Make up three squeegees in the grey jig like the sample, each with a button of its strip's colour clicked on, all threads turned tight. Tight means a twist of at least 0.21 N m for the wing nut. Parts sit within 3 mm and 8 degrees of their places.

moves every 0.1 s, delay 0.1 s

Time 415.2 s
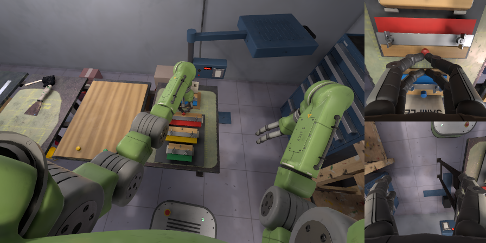C558 R597642319500600500401500517126t518426647i518574647m482574647r482426647e563605255 L506677384500600500400500510000t518506647i518491647m482493647r482507647e478608312

Lt500497498i500504498m500505498r500495498
Lt500495498i500506497m500507497r500494497
Lr500493497
L499501499i500506498
L499503499
L499505499
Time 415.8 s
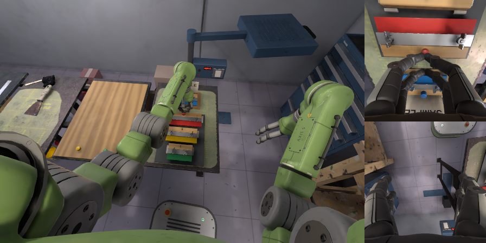C558 R597642319500600500401500517126t518426647i518574647m482574647r482426647e563605255 L506677384500600500400500510000t518504647i518492647m482494647r482506647e478608312

L499506499t500497498i500505497m500506497r500494497
L499510498t500491496i500513494m500514494r500487494
L499513498t500485492i500522489m500522488r500478488
L499515498t500484491i500523488m500524486r500476486
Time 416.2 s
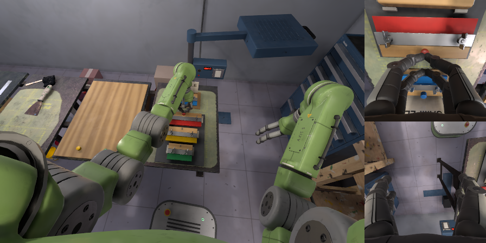C558 R597642320500600500401500517126t518426647i518574647m482574647r482426647e563605256 L506678385500600500400500510000t519504646i518492646m482495647r482506647e478608313

L499517498i500523488
L499519498r500477487
Lt499485493m500523487
hold
